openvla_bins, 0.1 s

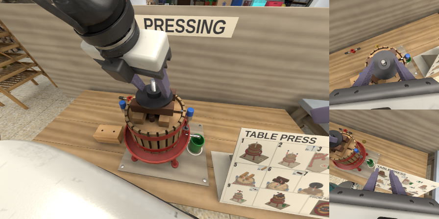R 271 8 169, -1 23 97, 100 -3 2, 38. L -31 -57 309, 20 25 95, 92 29 -27, 70. Base. Camera 529, 0 -68 -73

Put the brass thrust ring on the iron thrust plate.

128 128 128 128 128 128 76 127 126 123 128 128 128 140 128 128 128
